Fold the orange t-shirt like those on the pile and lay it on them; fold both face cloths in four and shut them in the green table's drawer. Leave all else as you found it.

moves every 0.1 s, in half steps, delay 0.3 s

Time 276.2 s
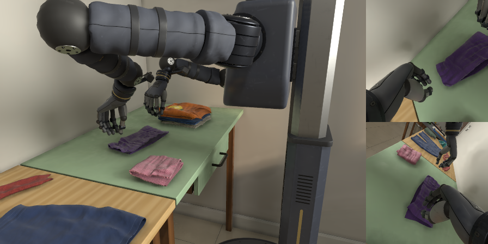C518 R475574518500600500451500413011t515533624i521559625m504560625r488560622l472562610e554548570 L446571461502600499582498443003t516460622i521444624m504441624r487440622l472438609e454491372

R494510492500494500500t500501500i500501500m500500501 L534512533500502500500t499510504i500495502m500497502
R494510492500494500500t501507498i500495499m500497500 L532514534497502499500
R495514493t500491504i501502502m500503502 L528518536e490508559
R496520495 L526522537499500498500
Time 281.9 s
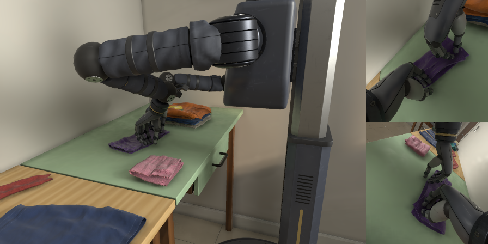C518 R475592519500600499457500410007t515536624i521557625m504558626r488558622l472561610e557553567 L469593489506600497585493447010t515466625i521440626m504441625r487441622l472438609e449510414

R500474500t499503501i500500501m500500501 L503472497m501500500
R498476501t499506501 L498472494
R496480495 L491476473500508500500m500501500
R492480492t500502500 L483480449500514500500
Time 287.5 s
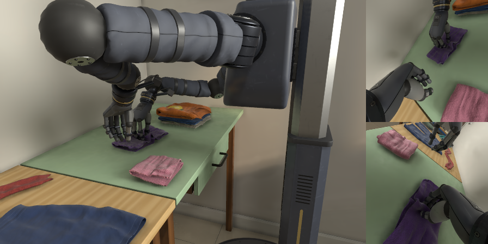C518 R459592500500600500448499414012t514531626i522558627m504558626r488556622l473558609e540557555 L455572446505600493559492419010t515466625i521440626m504441625r487441622l472438609e464494353

Rm501492499l500496500
Rt501513497i500492498m501495498l500495500
Rt503530489i499484494m501492495
Rt505544479i498476489m501488492
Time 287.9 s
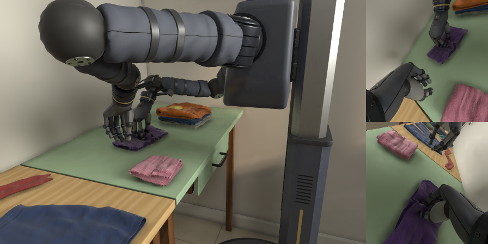C518 R459592500500600500448499414010t515530626i521556626m503554627r488549622l473553609e540557555 L455572446505600493559492419010t515466625i521440626m504441625r487441622l472438609e464494353

R503506501t506547474i497474487m501486492
Rt506545475
hold
Ri497474487r500499499
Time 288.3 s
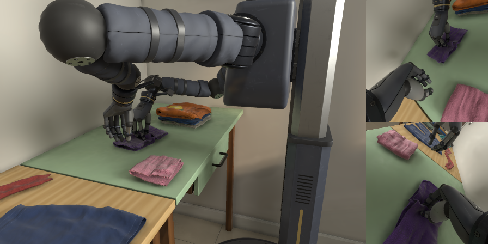C518 R459592500500600500448499414005t515534625i521554626m504553626r488548622l473549609e540557555 L455572446505600493559492419010t515466625i521440626m504441625r487441622l472438609e464494353

Rt506544476m501485492
Ri497473487
hold
hold
hold
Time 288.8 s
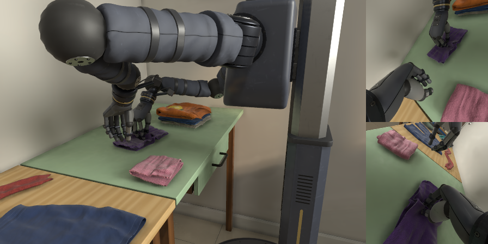C518 R459592500500600500448499414004t516535625i521554626m506554627r487548622l473549609e540557556 L455572446505600493559492419010t515466625i521440626m504441625r487441622l472438609e464494353

Rt505544475
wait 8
R501496502
R501484502
R501476502
R500474500
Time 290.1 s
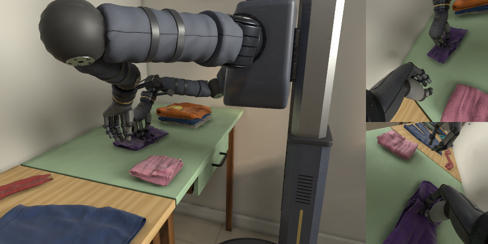C518 R459592500500600499448499414004t516535625i521553626m508554627r487548622l473549609e540557556 L455572446505600493559492419010t515466625i521440626m504441625r487441622l472438609e464494353

R502472499
R502472499
R500466500
R498460501
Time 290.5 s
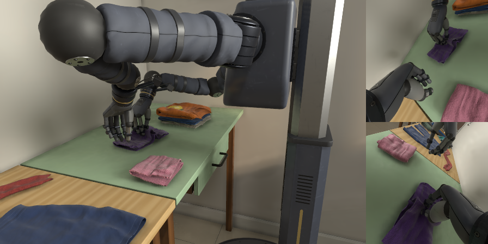C518 R459587500500600500448500414004t516535625i521553626m509554627r487548622l473549609e539556556 L455572446505600493559492419010t515466625i521440626m504441625r487441622l472438609e464494353

R500458500
R500458500
R500458500
R499460498
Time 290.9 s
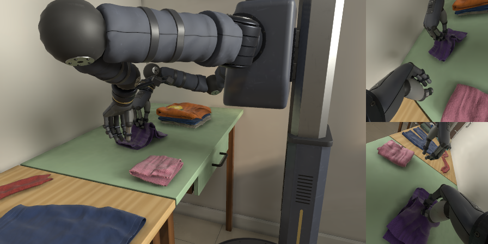C518 R459579500500600500448500414004t516535625i521553626m509554627r487548622l473549609e537553558 L455572446505600493559492419010t515466625i521440626m504441625r487441622l472438609e464494353

R500458500
R500458500
R500458500
R502458499
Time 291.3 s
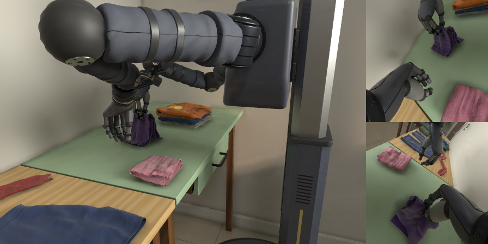C518 R459570500500600500448500414004t516535625i521553626m509554627r487548622l473549609e534550559 L455572446505600493559492419010t515466625i521440626m504441625r487441622l472438609e464494353

R500458500
R500462500
R500476500
hold
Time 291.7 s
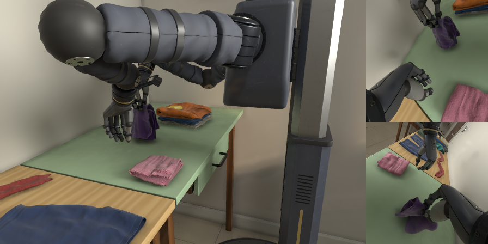C518 R459560500500600500448500414004t516535625i521553626m509554627r487548622l473549609e531546559 L455572446505600493559492419010t515466625i521440626m504441625r487441622l472438609e464494353

hold
hold
hold
hold
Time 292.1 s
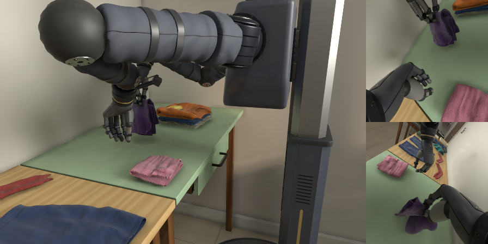C518 R459556500500600500448500414004t516535625i521553626m509554627r487548622l473549609e529544560 L455572446505600493559492419010t515466625i521440626m504441625r487441622l472438609e464494353

hold
hold
hold
B497500500
